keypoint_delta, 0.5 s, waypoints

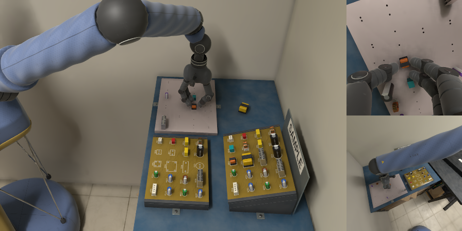R 92 897 1082, -3 100 -1, -92 -2 39, 22, tips 0 -23 177, 15 21 179, -15 21 178. Base. Camera 928, 0 67 74, 100 0 0

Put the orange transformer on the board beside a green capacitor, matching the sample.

R500505500496499502504499498t500502500i500497500m500498500 B500500500
